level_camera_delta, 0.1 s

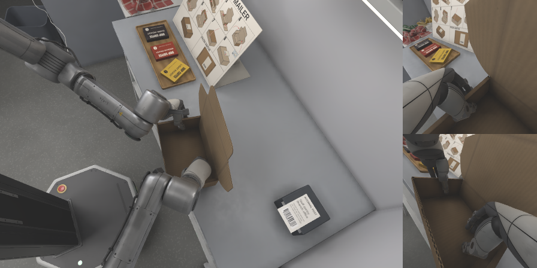R 41 801 224, -16 98 12, 67 2 74, 29, tips 15 28 134, 25 74 135, 6 73 135, -12 74 131. L 11 793 399, 32 91 -26, -9 -25 -96, 6, tips 17 -39 133, 25 -63 135, 5 -60 134, -11 -59 131. Base. Camera 1622, 9 90 42, 100 -10 0

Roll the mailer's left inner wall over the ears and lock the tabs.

R494518496498500505504t500500500i500499500m500510505r500502501 L501498500499501500494t497469485i497518492m500511495r500500500 B500500500
